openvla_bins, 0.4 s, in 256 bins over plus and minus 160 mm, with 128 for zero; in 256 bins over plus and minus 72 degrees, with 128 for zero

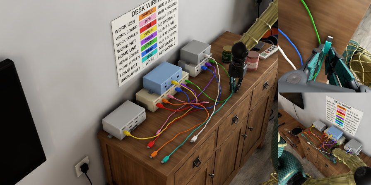R 518 -29 1900, 6 79 62, 82 32 -48, 14. Camera 1211, -6 -78 -62

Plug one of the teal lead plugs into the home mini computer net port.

117 87 107 127 117 119 0
